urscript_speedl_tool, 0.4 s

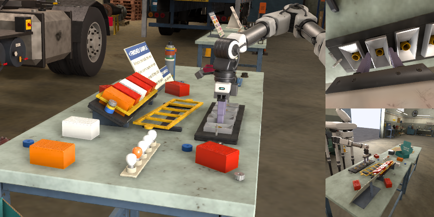R 208 386 1399, 0 100 0, 23 0 97, 49. Base. Camera 427, 1 25 97, 100 -4 0

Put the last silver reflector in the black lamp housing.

speedl(in_tool([0.000, 0.001, 0.020, 0.00, 0.00, 0.00]), a=5)
rq_move(113)
set_base([0.000, 0.000, 0.000])
